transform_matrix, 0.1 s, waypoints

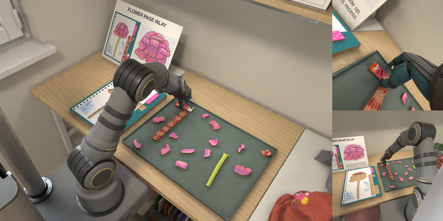R 571 59 28, 2 0 -100, 99 15 2, 21, tips 12 16 104, 13 63 106, 5 37 63. Base. Camera -141 -419 845, 55 44 -71, 64 -77 1
matrix: -0.150 0.989 0.018 0.571 0.989 0.150 0.000 0.059 -0.002 0.018 -1.000 0.028; gripper: 0.021; thumb: 0.012 0.016 0.104; index: 0.013 0.063 0.106; middle: 0.005 0.037 0.063
base: 0.000 0.000 0.000

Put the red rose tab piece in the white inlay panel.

matrix: -0.150 0.988 0.017 0.572 0.989 0.150 0.002 0.059 -0.001 0.017 -1.000 0.020; gripper: 0.011; thumb: 0.012 0.022 0.104; index: 0.013 0.055 0.106; middle: 0.005 0.037 0.062
base: 0.001 0.000 0.000
